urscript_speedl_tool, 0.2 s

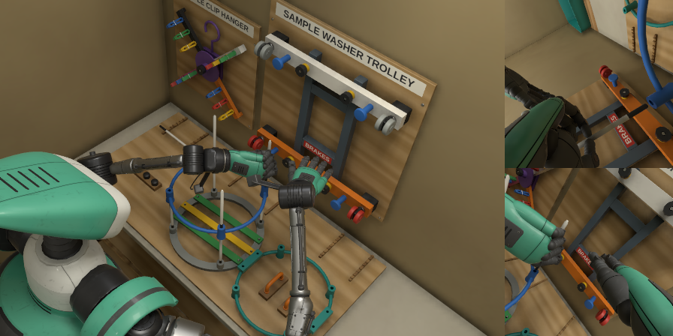R 174 1042 843, 7 98 19, 34 -20 92, 29, tips 55 104 75, 27 143 97, 4 153 102, -17 145 98, -40 122 85. L 107 1055 982, 61 23 76, -77 -6 64, 0, tips 18 -36 107, 19 -53 108, 7 -45 63, -10 -43 56, -22 -42 51. Base. Camera 2204, 4 75 67, 100 -6 0

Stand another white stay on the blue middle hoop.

speedl(in_tool([0.000, 0.000, 0.000, 0.00, 0.00, 0.00]), a=5) # right
rq_move(177) # right
set_thumb([0.000, 0.000, 0.000]) # right
set_index([0.000, 0.000, 0.000]) # right
set_middle([0.000, 0.000, 0.000]) # right
set_ring([0.000, 0.000, 0.000]) # right
set_little([0.000, 0.000, 0.000]) # right
speedl(in_tool([0.022, -0.003, 0.006, 0.00, 0.00, 0.00]), a=5) # left
rq_move(255) # left
set_thumb([0.000, 0.000, 0.000]) # left
set_index([0.000, 0.000, 0.000]) # left
set_middle([0.000, 0.000, 0.000]) # left
set_ring([0.000, 0.000, 0.000]) # left
set_little([0.000, 0.000, 0.000]) # left
set_base([0.000, 0.000, 0.00])
